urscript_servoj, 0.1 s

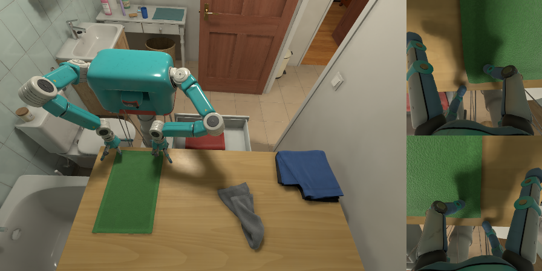R joints 118 25 -129 123 82 -29 -109, 318 -95 858, 4 6 -100, -71 -71 -7, 48, tips 0 -31 123, 96 0 109, 0 31 123, -96 0 109. L joints 72 51 -86 131 -112 76 53, 314 155 859, 5 -5 -100, 71 -70 7, 48, tips 0 30 123, 97 0 108, 0 -30 123, -96 0 109. Torso joints 450. Base. Camera 884 380 1881, -57 2 -82, -3 100 4
servoj([2.0571, 0.4417, -2.2560, 2.1545, 1.4242, -0.5069, -1.9019]) # right
rq_move(158) # right
set_thumb([0.000, -0.031, 0.123]) # right
set_index([0.096, 0.000, 0.109]) # right
set_middle([0.000, 0.031, 0.123]) # right
set_ring([-0.096, 0.000, 0.109]) # right
servoj([1.2599, 0.8915, -1.5003, 2.2906, -1.9497, 1.3253, 0.9212]) # left
rq_move(159) # left
set_thumb([0.000, 0.030, 0.123]) # left
set_index([0.097, 0.000, 0.108]) # left
set_middle([0.000, -0.030, 0.123]) # left
set_ring([-0.096, 0.000, 0.109]) # left
set_torso([0.450])
set_base([0.000, 0.000, 0.0000])

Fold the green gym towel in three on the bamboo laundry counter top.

servoj([2.0510, 0.4331, -2.2573, 2.1500, 1.4099, -0.5114, -1.8874]) # right
servoj([1.2541, 0.8888, -1.5040, 2.2853, -1.9576, 1.3224, 0.9193]) # left
set_thumb([0.000, 0.031, 0.123]) # left
set_middle([0.000, -0.031, 0.123]) # left
